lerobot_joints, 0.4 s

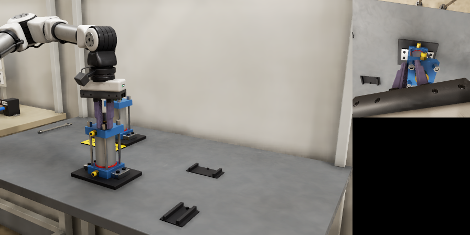R joints -28 108 81 129 70 85 -122, 516 -231 169, 0 0 -100, -34 94 0, 18. Torso joints 674. Base. Camera -179 -897 430, 82 52 -25, 53 -85 0
{"j1.pos": -27.7, "j2.pos": 108.1, "j3.pos": 81.4, "j4.pos": 129.0, "j5.pos": 70.5, "j6.pos": 85.2, "j7.pos": -121.7, "grip.pos": 17, "t1.pos": 674.4, "forward.pos": 0.0, "left.pos": 0.0, "turn_left.pos": 0.0}

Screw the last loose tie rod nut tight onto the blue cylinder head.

{"j1.pos": -27.8, "j2.pos": 108.4, "j3.pos": 81.7, "j4.pos": 129.2, "j5.pos": 70.4, "j6.pos": 84.8, "j7.pos": -153.4, "grip.pos": 0, "t1.pos": 675.6, "forward.pos": 0.0, "left.pos": -0.1, "turn_left.pos": 0.0}
